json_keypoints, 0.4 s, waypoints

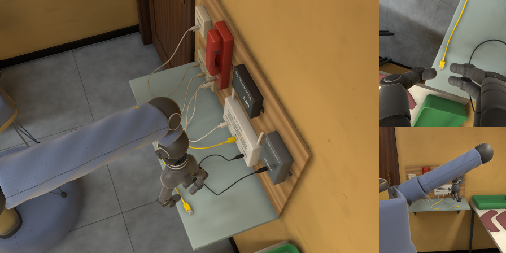R 266 -848 79, -1 -12 -99, 99 -15 1, 25, tips 0 -24 158, 15 23 160, -15 23 160. Base. Camera -102 -1177 1238, 41 34 -85, 64 -77 0
{"arm": {"points": [266.9, -833.4, 198.3, 243.3, -844.2, 79.0, 287.8, -851.1, 79.3], "thumb": [0.0, -24.4, 158.5], "index": [15.2, 23.2, 159.9], "middle": [-15.2, 23.0, 159.8]}, "base": [0.0, 0.0, 0.000]}

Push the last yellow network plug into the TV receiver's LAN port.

{"arm": {"points": [266.3, -833.7, 182.0, 241.3, -843.0, 62.8, 285.3, -853.3, 63.0], "thumb": [0.0, -24.5, 158.4], "index": [15.2, 23.3, 159.8], "middle": [-15.2, 23.1, 159.7]}, "base": [0.1, 0.0, 0.000]}
